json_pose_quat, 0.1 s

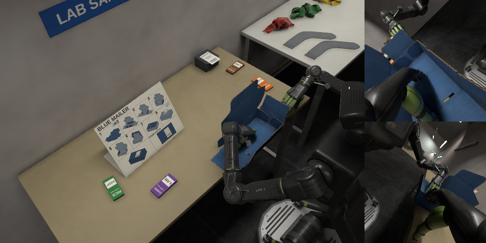R 382 -228 929, 1 35 -94, 1 94 35, 88, tips 15 -4 124, 21 99 125, 4 98 125, -13 100 122, -28 100 105. L 433 73 865, 1 -4 -100, 10 99 -3, 96, tips 15 13 122, 21 -106 124, 4 -106 125, -13 -107 121, -28 -105 102. Base. Camera -117 914 2186, 51 -40 -76, -68 -73 -7
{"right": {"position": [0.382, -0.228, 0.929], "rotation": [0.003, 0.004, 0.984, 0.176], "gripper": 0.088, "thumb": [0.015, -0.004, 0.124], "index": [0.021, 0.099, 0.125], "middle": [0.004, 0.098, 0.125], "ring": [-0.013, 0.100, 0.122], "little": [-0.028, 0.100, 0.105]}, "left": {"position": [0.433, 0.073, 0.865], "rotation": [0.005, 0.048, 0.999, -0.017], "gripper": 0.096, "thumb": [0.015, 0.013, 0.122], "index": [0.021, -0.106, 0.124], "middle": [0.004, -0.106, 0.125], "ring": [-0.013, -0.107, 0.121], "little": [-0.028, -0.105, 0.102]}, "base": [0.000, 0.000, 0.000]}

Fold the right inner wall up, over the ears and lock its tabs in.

{"right": {"position": [0.389, -0.211, 0.940], "rotation": [0.001, -0.004, 0.983, 0.186], "gripper": 0.070, "thumb": [0.015, 0.003, 0.125], "index": [0.021, 0.087, 0.125], "middle": [0.004, 0.086, 0.125], "ring": [-0.013, 0.088, 0.122], "little": [-0.027, 0.090, 0.109]}, "left": {"position": [0.433, 0.075, 0.851], "rotation": [-0.002, 0.042, 0.999, -0.012], "gripper": 0.089, "thumb": [0.019, 0.008, 0.123], "middle": [0.002, -0.100, 0.127], "little": [-0.028, -0.106, 0.102]}}
